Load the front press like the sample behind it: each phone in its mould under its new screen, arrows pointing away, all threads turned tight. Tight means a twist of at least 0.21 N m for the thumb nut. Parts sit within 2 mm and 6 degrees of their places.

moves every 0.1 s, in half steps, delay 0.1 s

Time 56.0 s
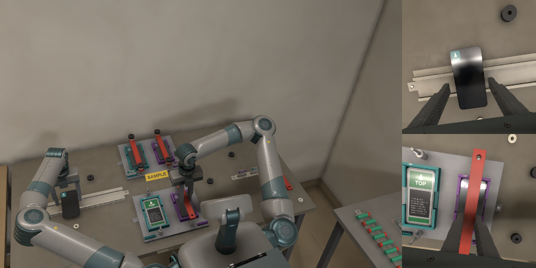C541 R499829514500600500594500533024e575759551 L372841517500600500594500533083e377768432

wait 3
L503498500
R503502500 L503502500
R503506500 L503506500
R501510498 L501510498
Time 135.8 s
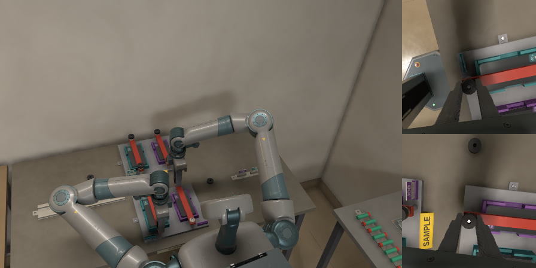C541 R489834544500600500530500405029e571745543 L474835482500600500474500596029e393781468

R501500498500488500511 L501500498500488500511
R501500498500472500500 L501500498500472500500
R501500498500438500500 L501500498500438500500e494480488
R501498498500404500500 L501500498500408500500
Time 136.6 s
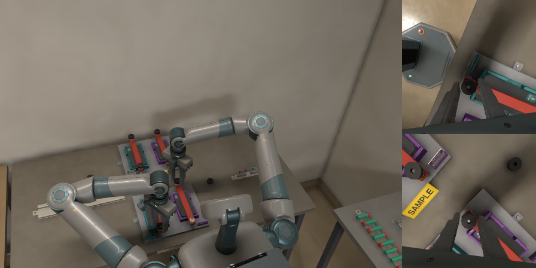C541 R488835544500600500587500450040e572751547 L474835482500600500416500555040e392776466

R503498500500368500500 L501496498502372501500e498458482
R503498500500368500500 L501498498500380500500
R501498498500368500500e497536515 L501498498500412500500
R500498497500368500500
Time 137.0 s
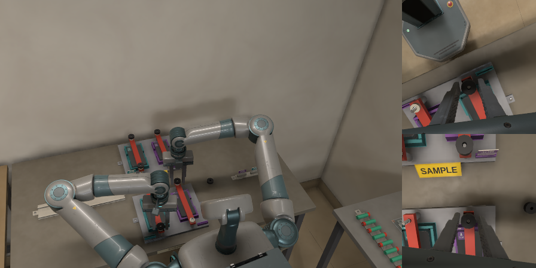C541 R489835544500600500597500524040e573757550 L474835482500600499401500487040e392769463

R501498498500366500500
R501498498500366500500e496534512
R501500498500368500500
R501498498500368500500
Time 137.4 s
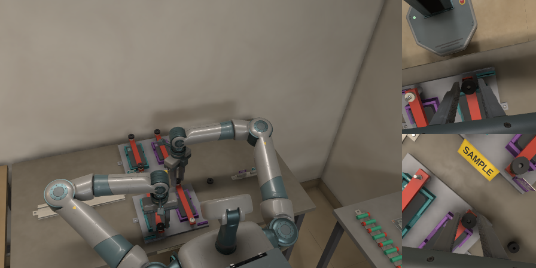C541 R489835544500600500554500584040e573763552 L474835482500600499404500473040e392767462

R501500498500368500500e496530509
R503498500500374500500
R503498500502410501500
R501498498502450501500
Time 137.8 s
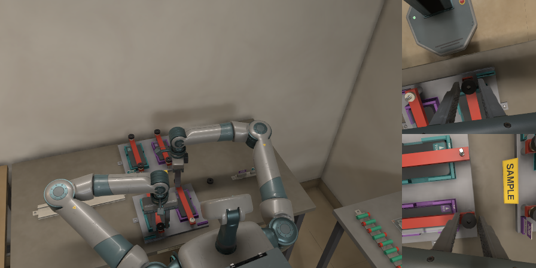C541 R488835544500600499484501599040e573768554 L474835482500600499404500474040e392767462

hold
hold
hold
hold
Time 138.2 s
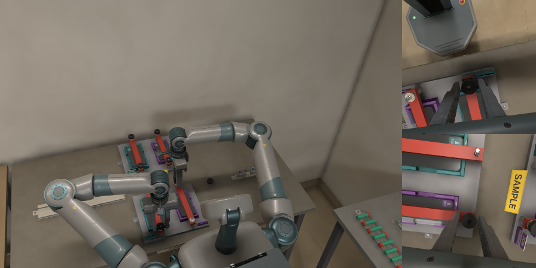C541 R488835544500600500470500595040e573769554 L474835482500600499404500474040e392767462

R501498498500512500460 L501500498500500500460
R501498498500528500500
R501498498500562500500
R501498498500596500500e500478493
R501498498500618500500
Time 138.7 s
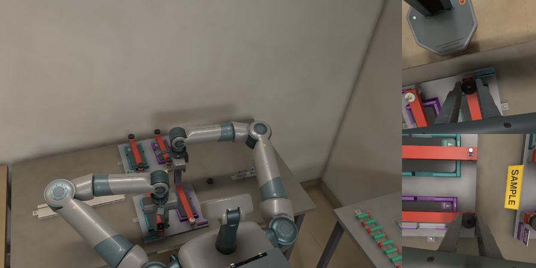C541 R488835544500600500484500599029e573768554 L474835482500600499404500474031e392767462

R501498498500628500500
R501498498500632500500e500472490
R503498500500634500500
R503498500500634500500
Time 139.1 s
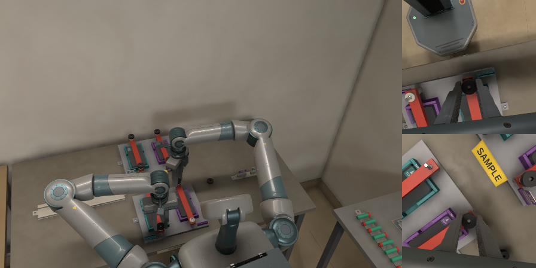C541 R488835544500600500551500586029e573764552 L474835482500600499404500474031e392767462

R503498500500634500500e498470489 L501498498500502500500
R503498500500632500500 L501498498500516500500
R503498500500632500500e496464485 L501498498500536500500
R503498500500632500500 L501498498500574500500
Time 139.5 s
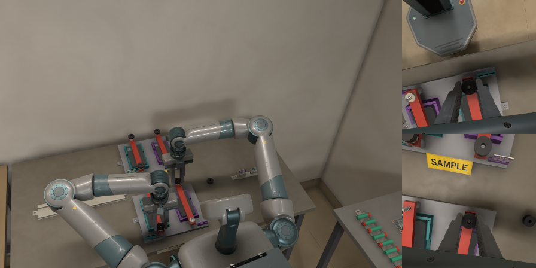C541 R488835544500600500596500527029e573758550 L474835482500600499403500476031e392767462

R503498500500630500500 L501498498500604500500e498530510
R503498500500616500500 L501498498500610500500
R503498500500600500500 L501498498500598500500
R503498500500578500500e494478488 L501498498500578500500
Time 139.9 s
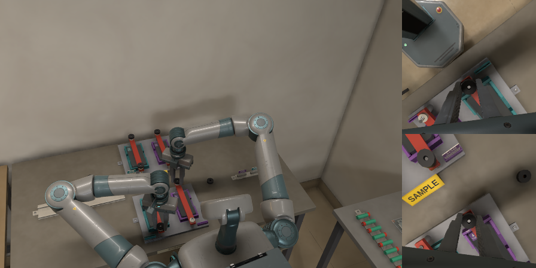C541 R488835544500600500590500456029e572753548 L474835482500600500403500524031e392771464

R503498500500562500500 L501498498500560500500
R503498500500540500500 L501498498500538500500
L501498498500520500500
hold
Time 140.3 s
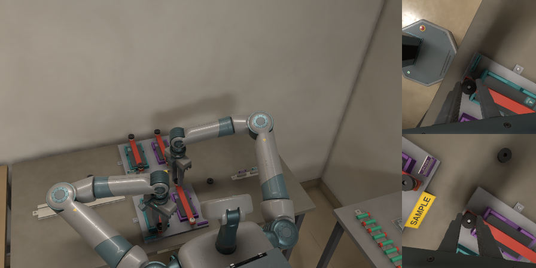C541 R488835544500600500567500426029e572749546 L474835482500600500419500559031e392775466

hold
hold
L501498498500514500500
L501498498500528500500
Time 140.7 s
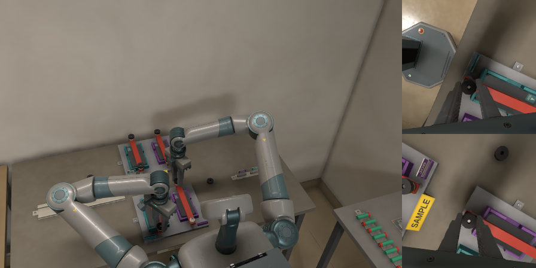C541 R488835544500600500565500424029e572749546 L474835482500600500421500561031e392775466

L501498498500538500500
L501498498500540500500
L501498498500530500500
hold
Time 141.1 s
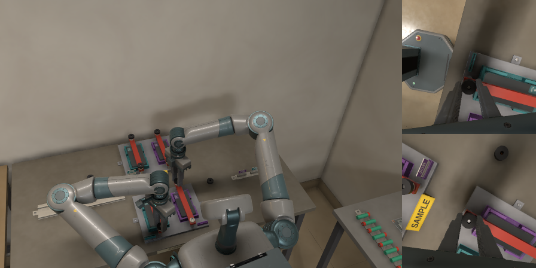C541 R488835544500600500565500424029e572749546 L474835482500600500432500574031e392777466

hold
hold
hold
R503498500500502500512 L501498498500502500512
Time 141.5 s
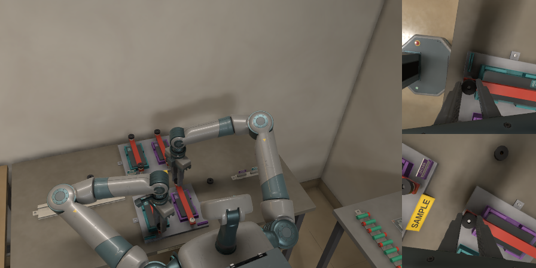C541 R488835544500600500565500424029e572749546 L474835482500600500437500578031e392778467

R503496500 L501496498
R503494500 L501494498
R502490497500500500500 L501490498
R506478499500488500500 L497476500502496501500
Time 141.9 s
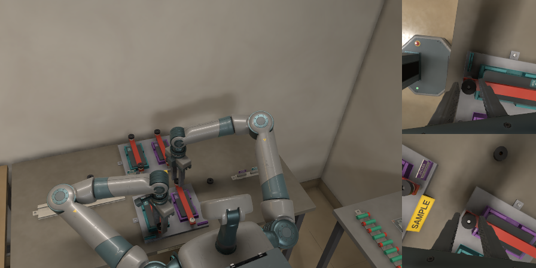C541 R489834545500600500564500423041e572749546 L474834482500600500438500578043e392778467

R512466501500474500500 L487460501502488501500e492474480
R529458508500452500500 L459456503500474500500e470476449
R548456515500430500500 L425460506500462500500e450486418
R574464523500412500500 L391472509500452500500
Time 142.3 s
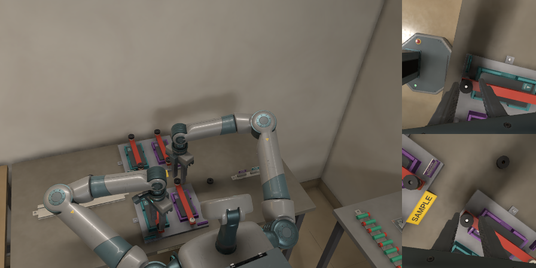C541 R491829545500600500576500435041e574748546 L470829483500600500431500573043e391774463

R592472528500400500500 L370484511500450500500
R608482534500392500500e607534514 L358496510500450500500
R618488537500390500500e612538511 L354504512500450500500
R624496539501388498500e616542506 L353508511500452503500
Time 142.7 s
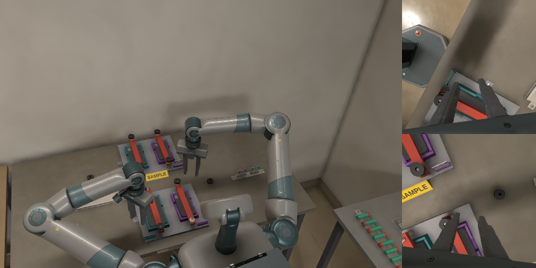C541 R506825551499600500599501487041e589752548 L449826485501600500414501551043e380777444

R626502540501388498500e615548503 L354512512500452503500
R628506541501388498500e614552497 L354516512500452503500
R628510541501390498500e612554491 L354520512500452503500
R626512540500390500500e608556486 L354524512500452503500
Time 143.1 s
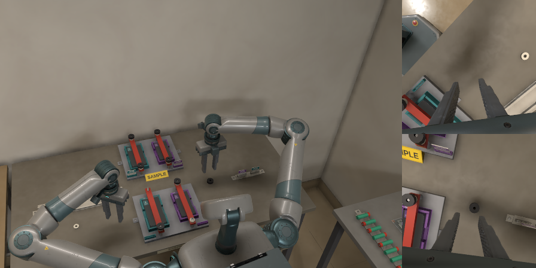C541 R527825557499600500587500549041e609759549 L425828487501600500403501525043e372783426

R626516540501388498500e604556481 L354526512500452503500
R623518540501388498500e598552476 L354530512500450503500
R620522538501388498500e590550473 L360536511500448503500
R612524535501388498500 L380542511500450503500
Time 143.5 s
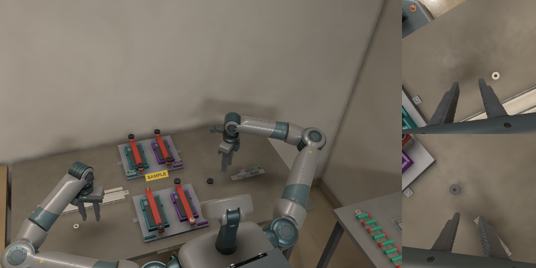C541 R547828564500600500541500591041e628768546 L401833489501600500400501497043e370788414

R601524530501390498500 L405548509500454503500
R577526523501404498500 L441546507500468503500
R553526515501422498500 L470540504500482503500
R529526508501450498500 L490524500
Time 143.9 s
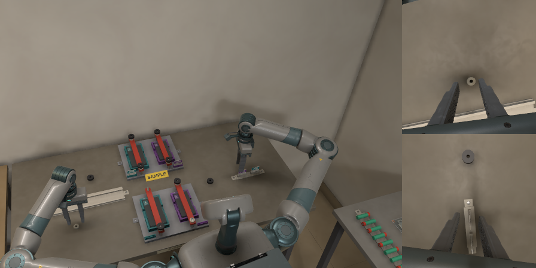C541 R563832569500600500483500599041e641776541 L386841490501600499404501473043e369792409

R513526502500474500500 L498512499
R506520499500490500500
hold
hold
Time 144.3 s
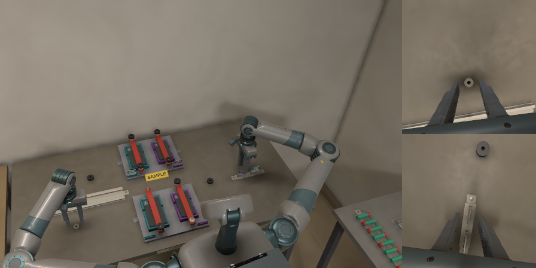C541 R565837570500600500467500594041e644780540 L385843490500600500404500472043e369793409

hold
hold
R500510500500500500473 L502512501500500500495
R500522500e495504504 L502526501
R500530500e499504502 L500534500
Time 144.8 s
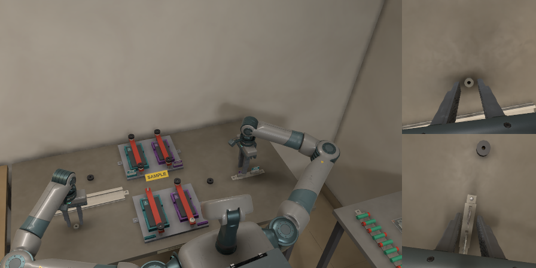C541 R565838570500600500467500594018e644780540 L385844490500600500404500472038e369793409

R500532500e498510503 L501530498
R501526498e498510503 L501518498
R501520498
R501512498
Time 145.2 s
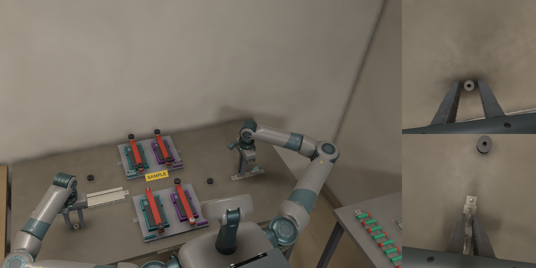C541 R565843570500600500467500594014e644781540 L385849491500600500404500472038e369795408

hold
hold
hold
R501498498500500500486 L501498498500500500462
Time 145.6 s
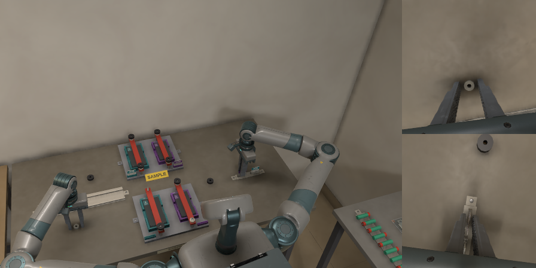C541 R565844570500600500467500594014e644782540 L385849491500600500404500472038e369795408

hold
hold
hold
R501494498 L501496498
R501478498 L508486503500496500500
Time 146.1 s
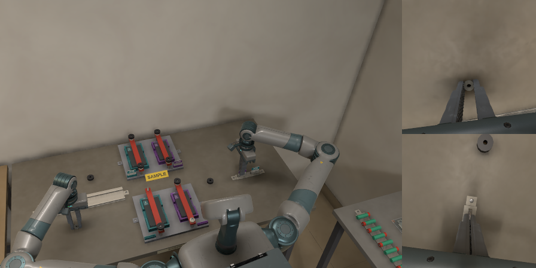C541 R565844570500600500467500594000e644782540 L385849491500600500404500472020e369795408

R497460493 L520472509502492501500
R484448471 L543462523502486501500
R464448443 L567458537500484500500e508478562
R446456413e466466513 L587458549500480500500e511474581
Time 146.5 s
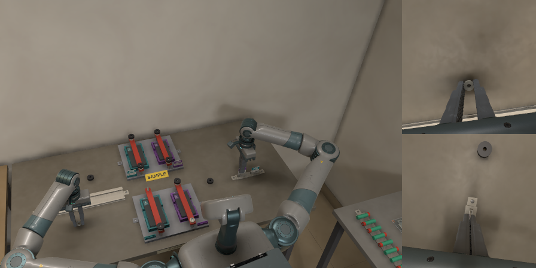C541 R564838568500600500467500594000e644780540 L389845493500600500406500467020e369794411

R433464394e456462518 L601458559500480500500e516470595
R425474381e445460522 L610458563500480500500
R424482375e436462526 L614460563501480498500
R422488374e424460527 L614462563501480498500
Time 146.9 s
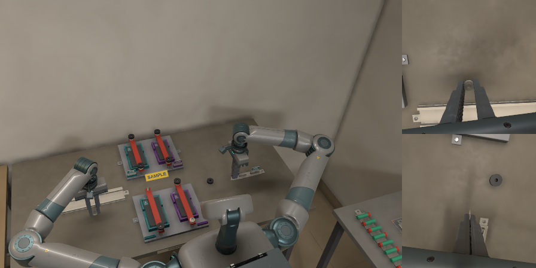C541 R552832551500600501467499594000e638774542 L406838503499600500410499456020e372789425

R421490373 L613462565501480498500
R421492373 L615464566500480500500
R420494370 L615466566500480500500
R421496373e380450521 L616468565500480500500
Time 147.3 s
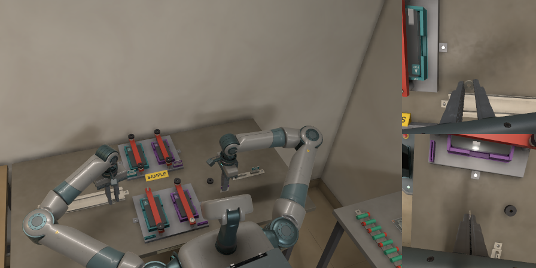C541 R539831531500600501467499594000e624767547 L424833514500600500416500446020e378784443

R419498372 L616468565501480498500e566466605
R419500372 L616470565501478498500e571466601
R421504373 L614474563501478498500e574470596
R430510387 L600486556503478500500e569476583
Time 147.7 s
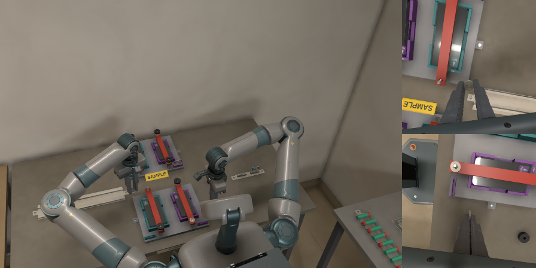C541 R526831510500600501467499594000e603758549 L443828525500600499423500436020e388778461

R442516408 L583498546503478500500e558490568
R464524440 L552512530
R481528467 L527520514
R495522487 L509518504500496500500
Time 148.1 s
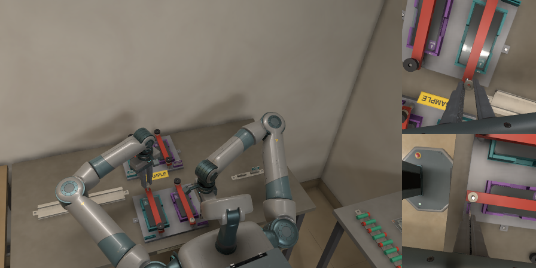C541 R517834496501600501467500594000e583752548 L456828533500600500430500428020e398775472

R499512494
hold
hold
hold
hold
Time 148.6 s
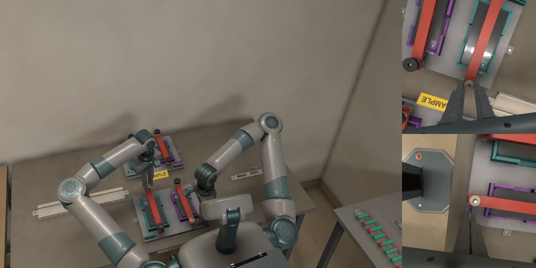C541 R517836496500600500467500594000e580754549 L456830533500600500431500427020e398777473

hold
R500498500
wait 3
R500500497
R498504499 L501502498
R498506499 L498506499
R498510499 L498510499
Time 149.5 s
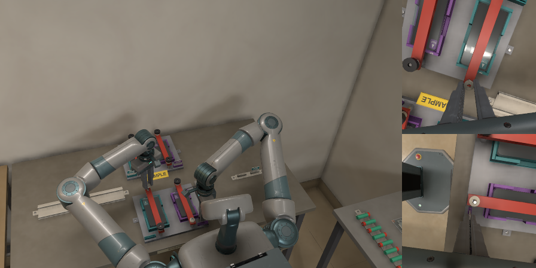C541 R517837496500600500467500594000e580754549 L456830533500600500431500428020e398777473

R501510498 L501510498
R501512498 L501512498
R501512498 L501512498
R501512498 L501512498
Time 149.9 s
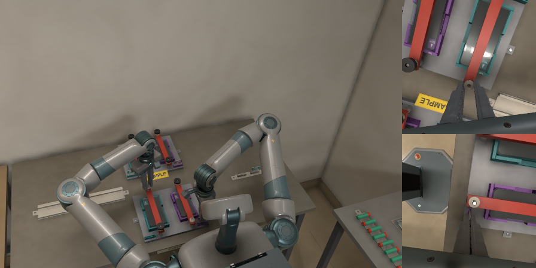C541 R516839496500600500467500594000e579755550 L456832533500600500431500428020e398778473

R501512498 L501512498
R501516498 L501512498
R501514498 L501514498
L501512498
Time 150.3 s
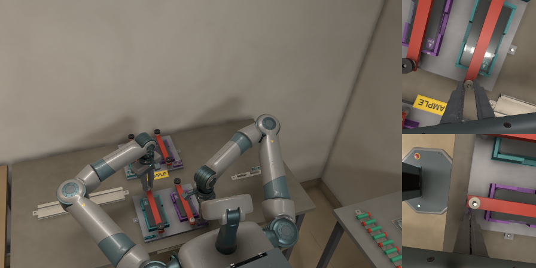C541 R516841496500600500467500594000e579757550 L456834533500600500431500427020e398780473

L500512497
hold
hold
hold
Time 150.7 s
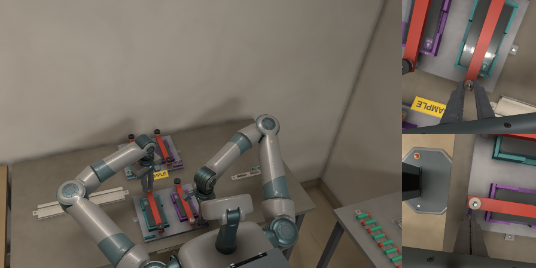C541 R517842496500600500467500594000e578757551 L456836533500600500431500428020e397781473

hold
R501498498500500500512 L501498498500500500525
R501496498 L501496498
R501494498 L501494498
R501490498 L501488498502498501500
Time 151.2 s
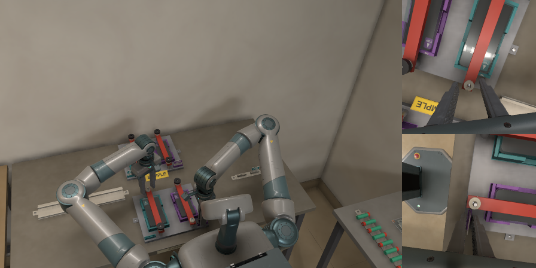C541 R517842496500600500467500594013e578757551 L456836533500600500431500428045e397781473

R500476500500498500500 L494478501502488501500
R500458503500494500500 L485468504500472500500
R503436517500484500500 L458464514500448500500e495476487
R506422536500474500500 L429468524500426500500e488478479
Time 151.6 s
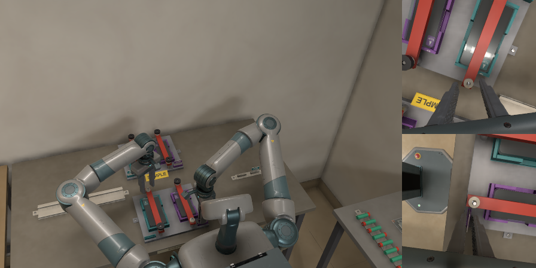C541 R517838496500600500466500594013e580755550 L455834534500600500436500423045e397779473

R513426568500464500500 L400478535500408500500e483486476
R518440596500456500500 L380488542500400500500e481492475
R522464618500450500500 L369498547500398500500
R525486628501448498500 L365506549502398501500
